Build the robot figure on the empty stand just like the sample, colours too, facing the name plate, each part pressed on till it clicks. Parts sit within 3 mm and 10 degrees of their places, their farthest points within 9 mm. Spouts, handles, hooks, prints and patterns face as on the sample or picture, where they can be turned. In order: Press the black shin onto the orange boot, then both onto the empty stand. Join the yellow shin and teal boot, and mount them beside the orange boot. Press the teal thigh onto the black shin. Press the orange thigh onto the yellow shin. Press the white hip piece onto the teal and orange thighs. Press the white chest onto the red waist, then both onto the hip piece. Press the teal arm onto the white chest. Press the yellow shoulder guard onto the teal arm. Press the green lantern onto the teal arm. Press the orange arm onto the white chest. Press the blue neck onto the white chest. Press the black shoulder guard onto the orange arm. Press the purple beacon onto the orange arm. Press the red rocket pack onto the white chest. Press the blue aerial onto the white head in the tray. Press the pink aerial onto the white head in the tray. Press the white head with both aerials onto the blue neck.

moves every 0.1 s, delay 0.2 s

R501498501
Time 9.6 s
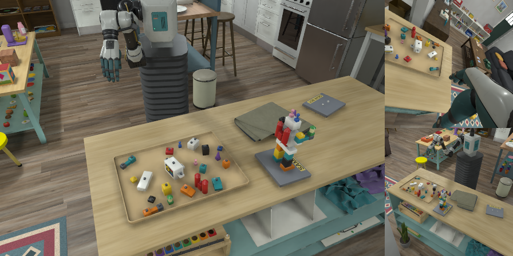C538 R419626518500600500506500400096t515488623i521606624m504606625r487607622l472604602e427640589

hold
Ri501500500r500489501l500498501
Ri502500500m501500500r500458494l502476507
Rm502500500r502436467l506446496
Rm502500500r503448447l507438468
Ri501500500r502476454l504461454
Rr501496475l502487462
Rr500500493l500501484
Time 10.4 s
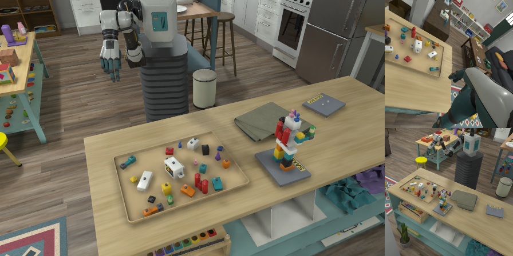C538 R419626518500600500506500400096t515488623i523606624m506606625r490540575l478538578e427640589

Rl501500495
Rr500500498 B501500503
Rl500500498 B503499509
B506498519
Rl500500499 B510497529
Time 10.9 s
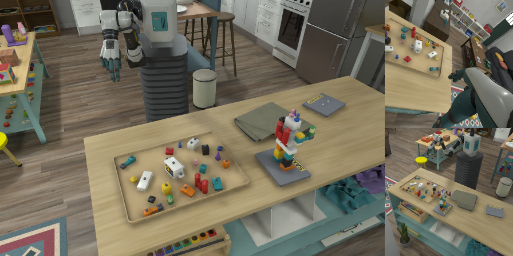C538 R420626518500600500507500400096t515488623i524605624m506606625r490540567l479539561e428640588

B513496538
B515495545
B518494553
B521494560
B523493568
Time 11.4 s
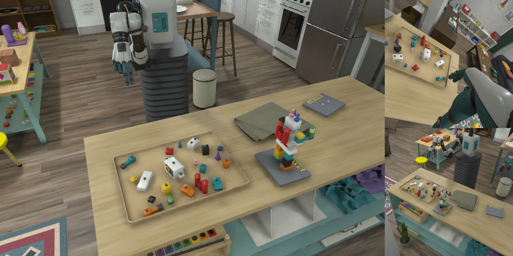C538 R439627508500600500520500402096t515488623i524605624m506606625r490540566l478539560e438640577

B524493572
B525493575
B526493578
B528492581
B527492580
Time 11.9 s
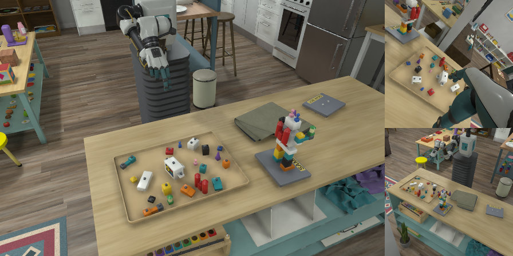C538 R479626496500600500545500411096t515488623i524605624m506606625r490540566l478539560e462640563

B527493580
B527493578
B526493576
B524493572
B522494566
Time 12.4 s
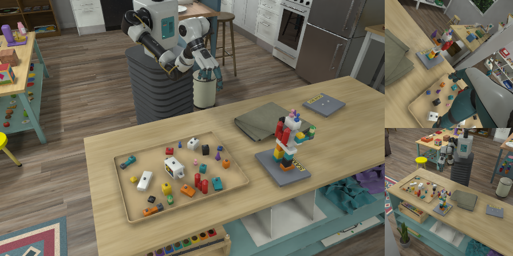C538 R532626497500600500572500431096t515488623i524605624m506606625r490540566l478539560e491640555

B520494560
B518494554
B515495546
B513496538
B510497528
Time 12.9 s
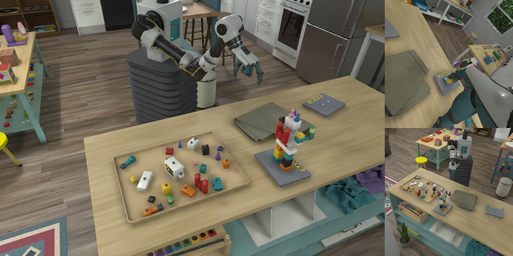C538 R563626507500600500585500447096t515488623i524605624m506606625r490540566l478539560e512640554

B506498520
B503499510
hold
hold
hold
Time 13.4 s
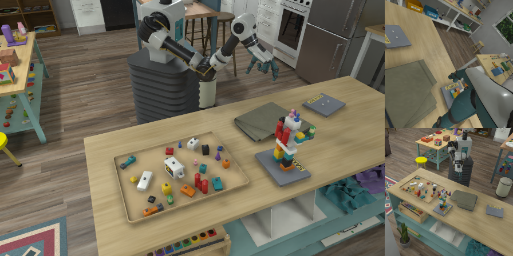C538 R574626512500600500589500454096t515488623i524605624m506606625r490540566l478539560e519640555

hold
R499501500500501500500t500501500i500499500m500499500
R493510492501505500500t500512501i500485501m500488500
R486521483502510501500i500485501
R481528477503513501500t500514501i500487500m500488500
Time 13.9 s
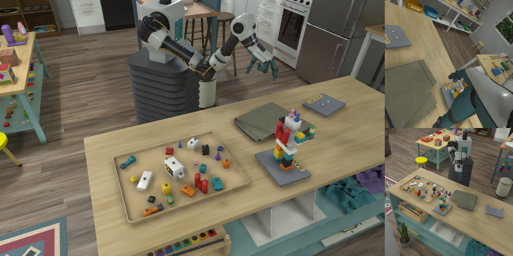C538 R574627511500600500588500453096t515488623i524604625m506606625r490540566l478539560e517641554

R479530475503514501500t500511500i500489500m500488500
R476532474503515501500t500512500i500488500m500488500
R473534473503516501500t500513500i500488500m500488500
R470534472502517501500t500511500i500495500m500489500
R467534472501517501500t500503500i500496500m500495500
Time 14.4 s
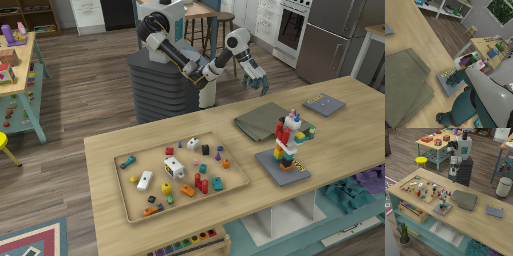C538 R564643499499600506575505434059t515509624i524581625m506585625r490540566l478539560e505652546

R465532473500517501500t500502500m500496500
R464531475500517501500t500503500i500497500m500498500
R462529475500517501500t501518497i499491499m500491498r500501498l501500498
R460528476499517501500t500506499i500497499m500496499r500501500l501500500
R459527477498516501500t500498500i500502500m500501500
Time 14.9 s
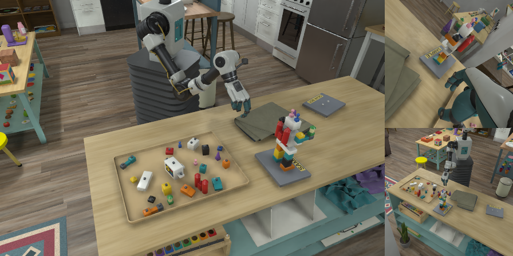C538 R547660485500600508552507415043t515517624i524575625m506576625r490540566l478539560e485663538

R457525478497516501500r500500501l500500501
R456522478496515501500
R456521480496515501500
R462520484496512501500t500499500
R470520488496509500500
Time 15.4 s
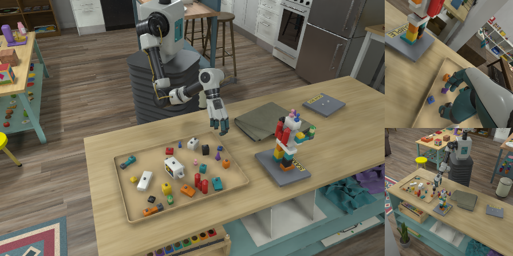C538 R525674473500600504526504404041t515519624i523575625m506575625r490540566l479539560e459667531

R482519494497505500500
R492516499
R499509501
hold
hold
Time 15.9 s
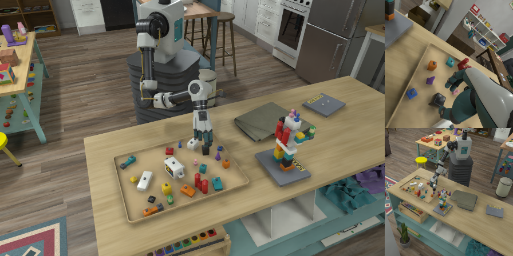C538 R514683468500600500515500401042t515518624i523575625m506576625r490540566l479539560e448668531

hold
hold
hold
R500497502
R500496503
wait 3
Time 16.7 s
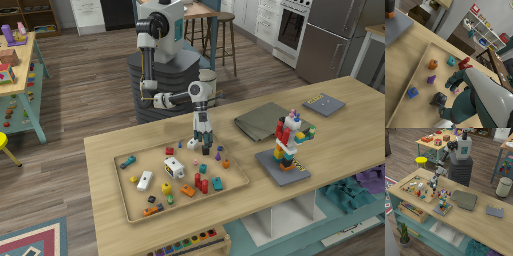C538 R515683468500600500515500401042t515518624i523575625m506576625r490540566l479539560e448668532

R500504500500501500500
R500510500
R499516500
R499517500
R499516501
R500512501500501500500
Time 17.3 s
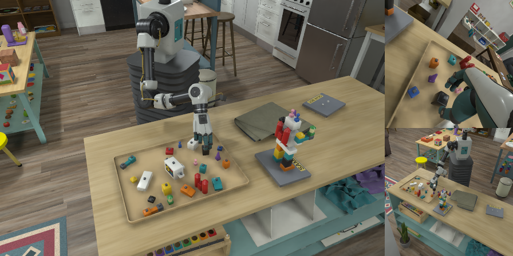C538 R514689468500600500514500401042t515518624i523575625m506576625r490540566l479539560e447670534

R500506501
hold
hold
hold
Rt500505500i500495500m500495500
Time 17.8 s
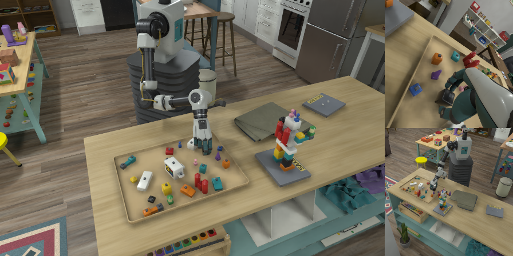C538 R514693468500600500513500401042t515518624i523575625m506576625r490540566l479539560e447670535

hold
hold
Rt500503500i500495500m500495500
Rt500503500i500495500
Rt500503500m500495500
Rt500504500i500495500m500495500
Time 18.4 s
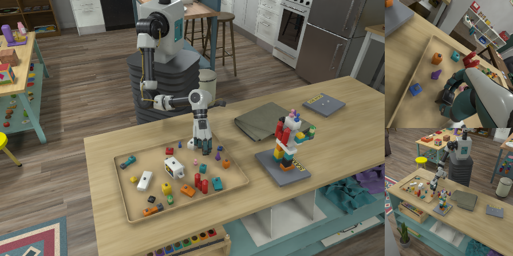C538 R514693468500600500513500401029t515524624i523568625m506568625r490540566l479539560e447670535

Rt500499500i500499500m501500500
Rt500508498i500496499m500497499r500500499l500500499
Rt501518496i499493498m500494497r500500497l500500497
Rt502524493i499490497m499490496l501500497
Rr500500497
Rt502522493i498488496m499488495r500500497l501501497
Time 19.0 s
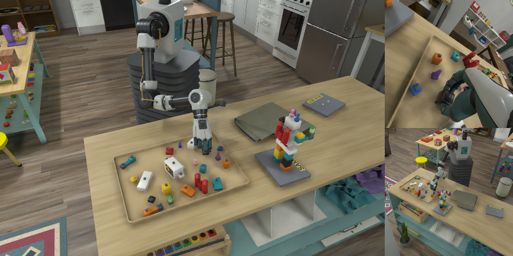C538 R514693468500600500513500401025t515526624i524566625m506566625r490540564l479539558e447670535

hold
Rm500488496r500500497
Rm500489496r500500497l500500498
hold
Ri499488497r500501497l500500498
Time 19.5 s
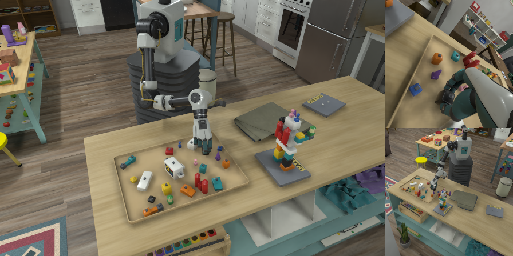C538 R514693468500600500513500401024t515526624i523565625m506566625r490540559l479540554e447670535

hold
hold
R500490501r499501499l500501499
R500480500
R500470497499501500500
R500466490499503500500r500501499l500501499
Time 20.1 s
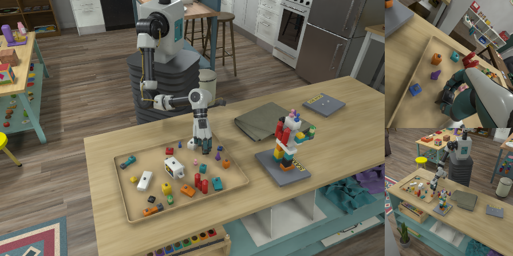C538 R514690468500600500513500401024t515526624i524565626m506566625r490542557l478541552e447670534

R500469475499507501500
R498475460498512501500
R495481451498515501500
R493483449498515500500
R489483449498516500500
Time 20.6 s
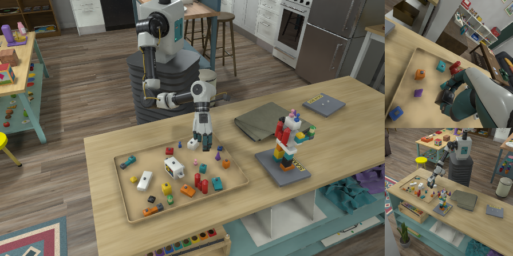C538 R513677453499600498499498400024t515526624i524565626m506566625r490542556l478542551e455662523

R485484451498516500500
R481484452499517499500
R478484454499518499500
R473486457500518499500
R470489460501519499500
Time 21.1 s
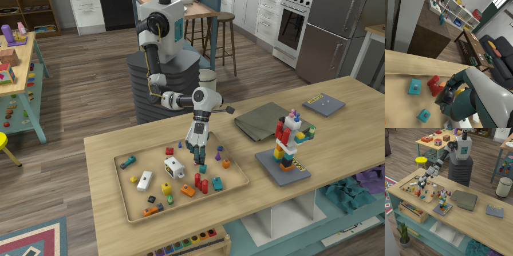C538 R506670428499600498470497405024t515526624i524565626m506566625r490542556l478542551e465649512

R467498465501518498500
R469508473502516498500
R478522485501510499500
R491530495
R499530502499501500500
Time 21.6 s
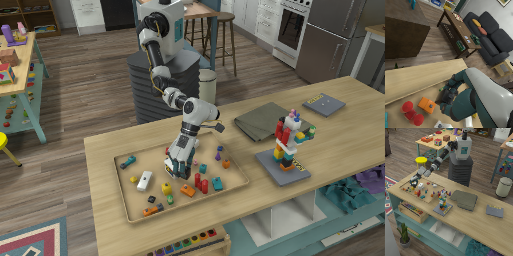C538 R491672411502600501445502416024t515526624i524565626m506566625r490542556l478542551e471636506

R500522503
R499511502
R499503502
hold
Rt503522493r500501500
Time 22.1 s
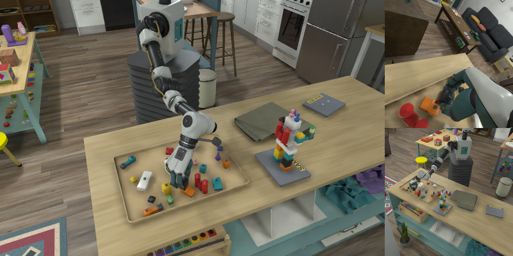C538 R491682411502600501444501417024t515526624i524565626m506566625r490542556l478542551e472639507

hold
hold
hold
R499497503
hold
R499497502
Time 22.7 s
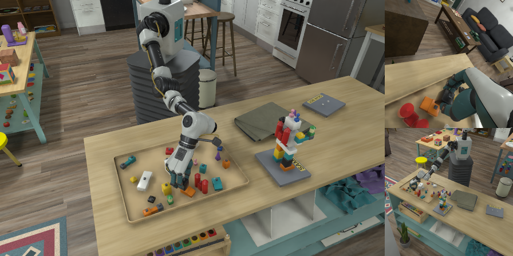C538 R491682411502600500444501417024t516526624i524566626m506566625r490543556l478542551e472639507

hold
hold
hold
R501498506499500499500
R503500511499499499500
R503503512499499499500
